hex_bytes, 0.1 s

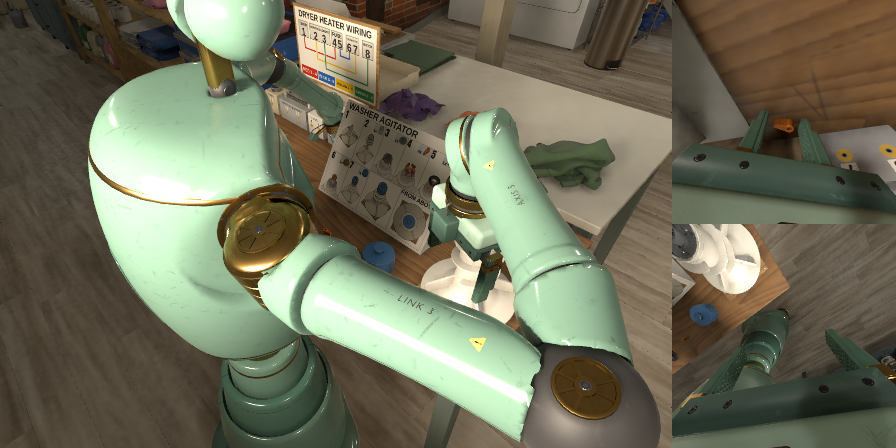R 158 481 414, 0 100 0, 36 0 -93, 110. L -12 833 1232, 20 98 4, -25 1 97, 42. Base. Camera 850, -3 68 73, 100 5 0

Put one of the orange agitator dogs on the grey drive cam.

8008008008008008000007FF800804800800800FA3800800800
